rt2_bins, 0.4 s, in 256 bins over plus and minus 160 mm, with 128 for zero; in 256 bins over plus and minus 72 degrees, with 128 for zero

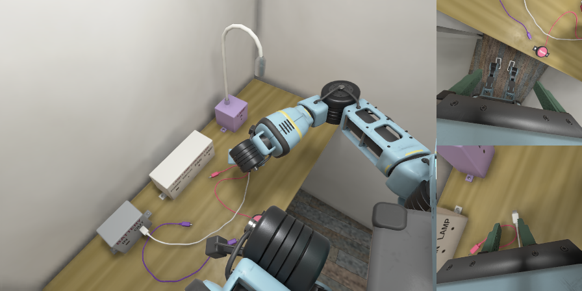R 498 -349 887, 17 -47 -86, -94 -34 0, 36. L 323 -9 1103, 0 0 -100, 0 -100 0, 110. Base. Camera 344 60 1582, 32 -49 -81, -89 -44 -8

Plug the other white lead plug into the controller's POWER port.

0 122 117 119 129 128 124 172 128 128 128 128 128 128 0 128 128 128
